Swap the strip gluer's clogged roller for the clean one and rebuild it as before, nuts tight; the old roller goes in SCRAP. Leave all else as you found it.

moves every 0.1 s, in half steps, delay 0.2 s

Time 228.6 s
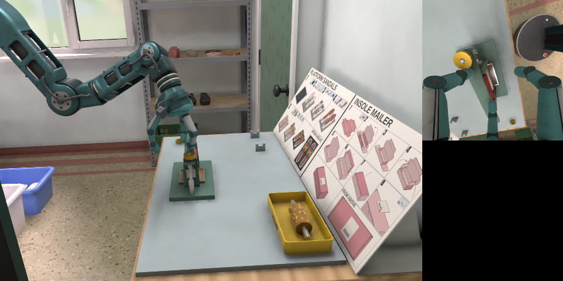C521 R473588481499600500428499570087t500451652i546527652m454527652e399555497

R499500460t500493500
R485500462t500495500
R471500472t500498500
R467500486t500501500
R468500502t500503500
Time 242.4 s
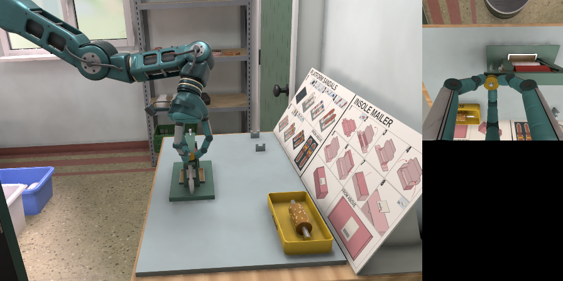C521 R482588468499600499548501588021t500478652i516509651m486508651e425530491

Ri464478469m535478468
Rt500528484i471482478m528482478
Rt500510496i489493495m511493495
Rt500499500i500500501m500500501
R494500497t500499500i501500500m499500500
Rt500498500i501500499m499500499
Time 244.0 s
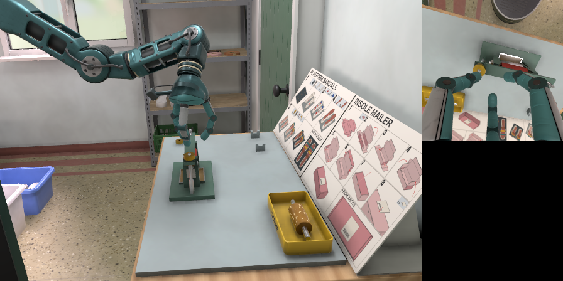C521 R483579478499600499522501597048t500467653i528516652m472516653e423533496

R504498603502464500500
R501502605502464500500
R497506606500466500500
R491510608500466500500
R487512607502468500500
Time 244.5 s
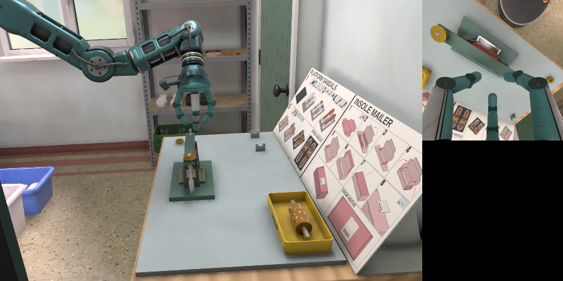C521 R484578504499600499489500599048t500467653i528516652m472516653e420536509

R483516605502470500500
R477518604500472500500
R474522602500472500500
R470528599502474500500
R466534597502476500500
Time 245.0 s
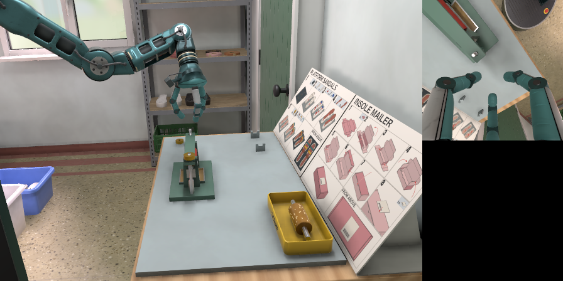C521 R480582532499600499462501593048t500467653i528516652m472516653e415538523

R463540592502478500500
R461546588502482500500
R460556580500488500500
R464566568500494498500
R474568547502500498500
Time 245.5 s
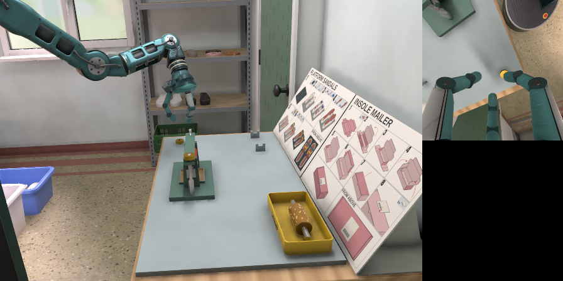C521 R471592556499600500445500584048t500467653i528516652m472516653e408540533

R485562526502506500500
R495546509
R500530502500504500500
R500514498
hold
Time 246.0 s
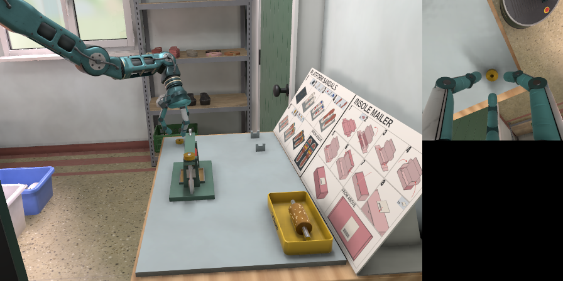C521 R466608565499600499446500584048t500467653i528516652m472516653e405537540

hold
R500500500
hold
hold
hold
hold
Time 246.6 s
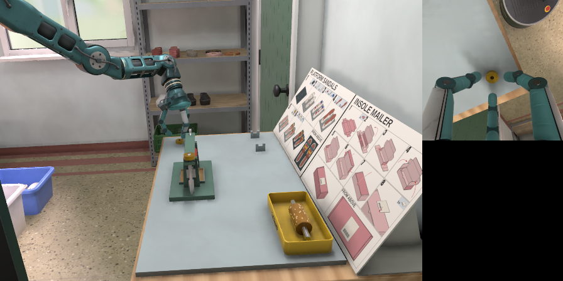C521 R466609565499600499447500585048t500467653i528516652m472516653e406537540

R500514500
R502528498502498498500
R502534498
R500530498
R500518500
hold
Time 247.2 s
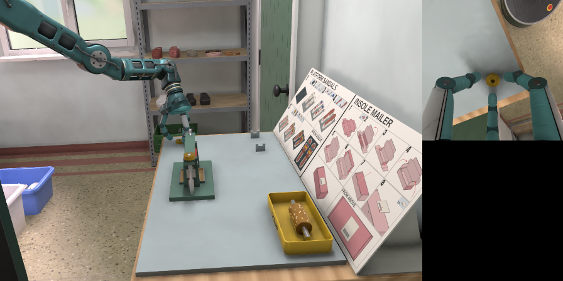C521 R466613565500600500446500584048t500467653i528516652m472516653e407536540

hold
hold
Rt500505500i497498501m505497500
hold
Rt500505500i496498500m505497500
Rt500505500i495497500m505497500
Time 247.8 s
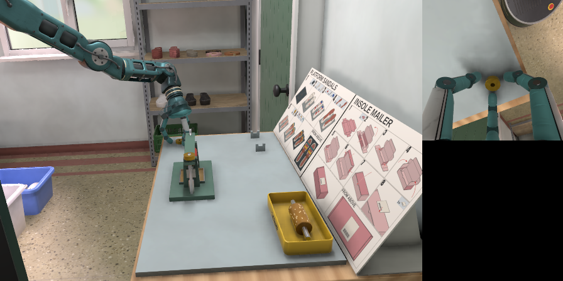C521 R466616565500600500446500584047t500468653i528516652m473516653e408534541

Rt500505500i495497500m505497500
Rt500505500m505497500
Rt500505500i495497500m505497500
Rt500505500i495497500m505497500
Rt500505500i495497500m505497500
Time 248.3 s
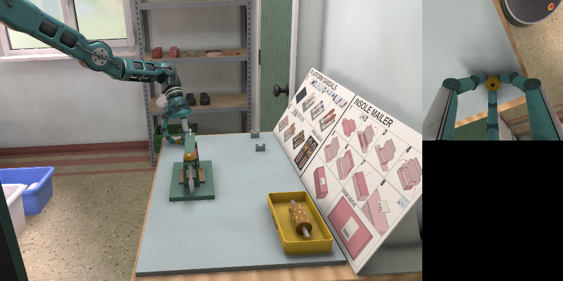C521 R466616565500600500446500584030t500477653i521512653m480511653e408534541

Rt500502499i497498498m503498498
Rt500505497i493496496m507496496
R502498500t500508496i489494494m511493494
R508476497500498500500t500510496m512493494
R518450488500492500500t500509496i489494495
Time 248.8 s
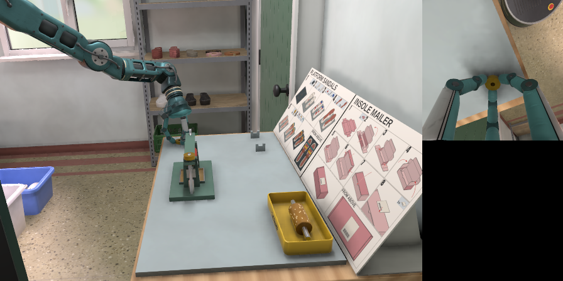C521 R466616565500600500446500584025t500479653i519511653m483510653e408534541

R532430470500482500500
R548422453500474500500
R556422436500468500500
R555428426498464500500
R546434419498462500500
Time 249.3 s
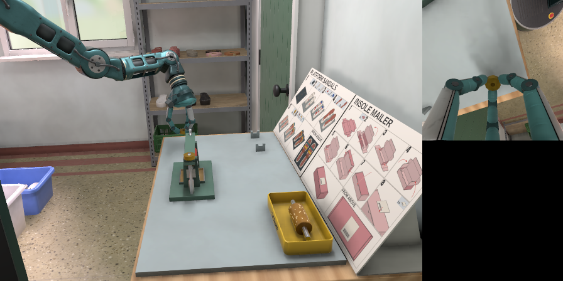C521 R472603559500600500437500577023t500480652i518511652m483510653e407539535

R535438414500460500500
R523442406500460500500
R512446401500460500500
R498454399498460500500
R488464402498460500500
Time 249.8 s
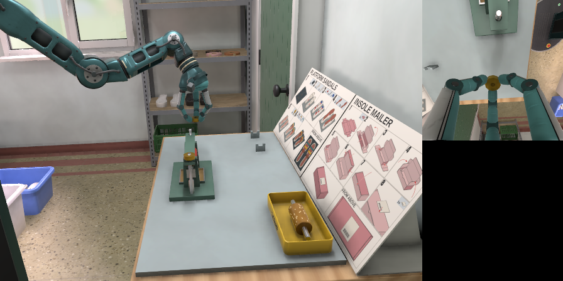C521 R483585538500600501414500552023t500480652i518511652m483510653e409544522

R480486417500466500500
R480504435500474500500
R486518464500486502500
R493520487498494502500
hold
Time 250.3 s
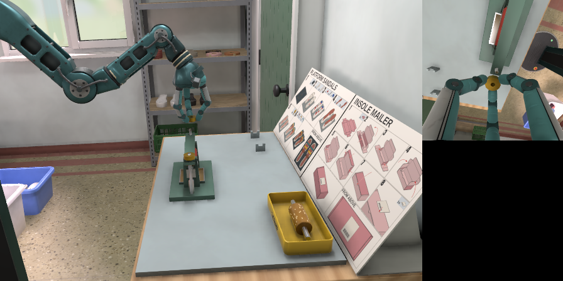C521 R480579515500600501403500522023t500480652i518511652m483510653e405551508

hold
R502500500
hold
hold
R500504502502498498500
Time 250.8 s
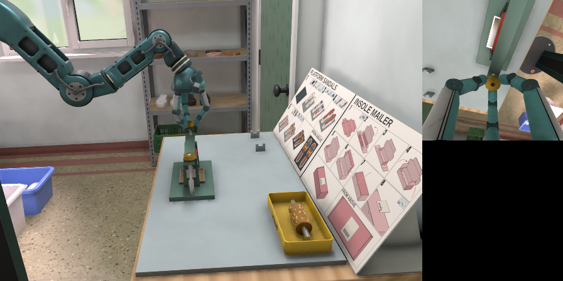C521 R480582513500600500402500520023t500480652i518511652m483510653e403552507

R500510504502494498500
R500514502
R500514500
hold
R498506500
